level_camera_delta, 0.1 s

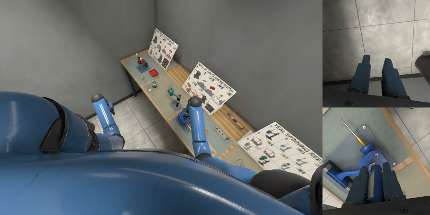R 194 757 326, 0 100 0, -99 0 -11, 24. L -410 804 383, 0 100 0, -95 0 -31, 23. Base. Camera 936, 0 88 48, 100 0 0

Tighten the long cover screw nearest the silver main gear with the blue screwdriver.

R499500500500442499476 L500500500 B500500500
